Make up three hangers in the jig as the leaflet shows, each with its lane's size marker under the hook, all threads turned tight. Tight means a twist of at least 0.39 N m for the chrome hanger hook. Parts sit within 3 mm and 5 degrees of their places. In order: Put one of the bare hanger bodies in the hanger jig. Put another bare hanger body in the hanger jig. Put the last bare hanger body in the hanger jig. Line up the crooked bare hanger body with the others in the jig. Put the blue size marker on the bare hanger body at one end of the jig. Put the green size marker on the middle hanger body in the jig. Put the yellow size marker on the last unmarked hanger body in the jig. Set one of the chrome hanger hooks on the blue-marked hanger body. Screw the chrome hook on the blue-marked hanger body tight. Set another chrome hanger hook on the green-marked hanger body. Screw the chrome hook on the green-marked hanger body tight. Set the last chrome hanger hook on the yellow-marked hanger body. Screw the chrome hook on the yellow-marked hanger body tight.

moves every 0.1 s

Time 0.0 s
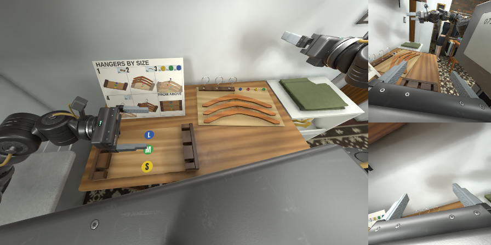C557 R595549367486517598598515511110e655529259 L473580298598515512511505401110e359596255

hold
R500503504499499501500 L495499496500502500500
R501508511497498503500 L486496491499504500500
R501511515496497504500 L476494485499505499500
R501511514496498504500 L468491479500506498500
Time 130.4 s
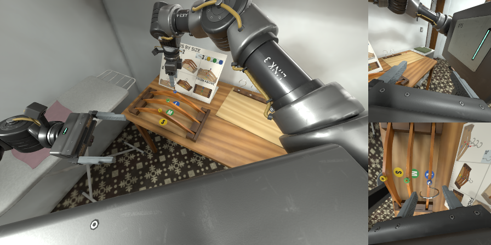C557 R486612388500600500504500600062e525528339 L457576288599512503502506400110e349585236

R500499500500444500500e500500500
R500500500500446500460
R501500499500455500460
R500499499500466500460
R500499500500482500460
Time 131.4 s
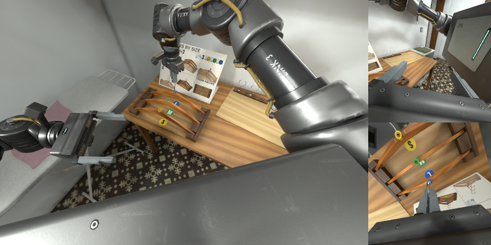C557 R486612388500600500430500571003e525525338 L457576288599512503502506400110e349585236

R500500500500518500500
R500500500500536500500
R500500500500548500500
R500500500500554500500
R500500500500555501500
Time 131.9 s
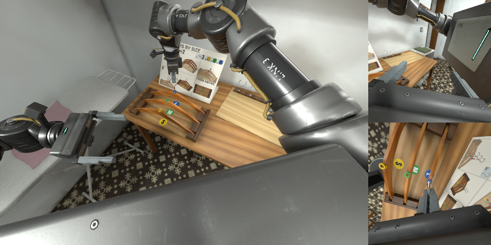C557 R486612388500600500498500600003e524530339 L457576288599512503502506400110e349585236

R501500499500556500500
R501500500500557500500e499507501
R500500500500556500500e499502500
R500500500500556500500e500500500
R500500500500555500500e500500500
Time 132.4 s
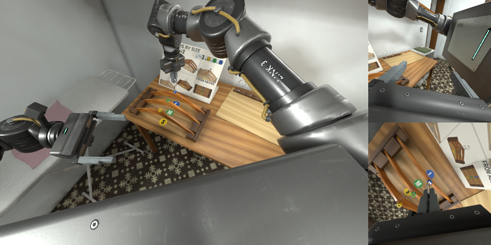C557 R486612388500600500585500552003e524533339 L457576288599512503502506400110e349585236

R500500500500556500500e500500500
R500500500500557500500e500500500
R500500500500557500500e500500500
R500500500500556500500e500500500
R500500500500556500500e500500500
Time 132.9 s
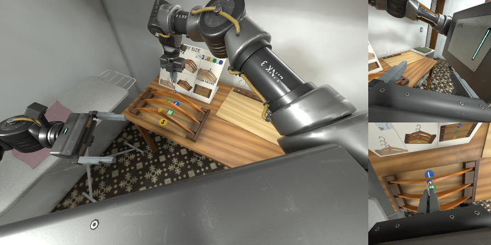C557 R486612388500600500588500453003e524533339 L457576288599512503502506400110e349585236

R500500500500556500500e500500500
R500500500500556500500e500500500
R500500500500556499500e500500500
R500500500500556499500e498500499
R500500500500556500500e500501500
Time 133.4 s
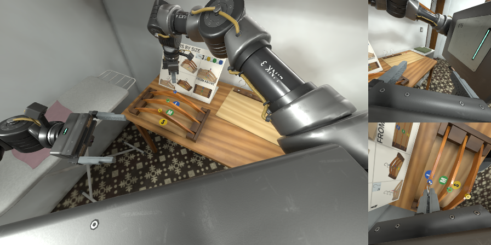C557 R485612388500600500504500400003e523533339 L457576288599512503502506400110e349585236

R501500500500556500500e502501501
R501500500500557500500e500500500
R501500499500557500500e500499500
R500500499500557500500e500500500
R500500500500556500500e499502500
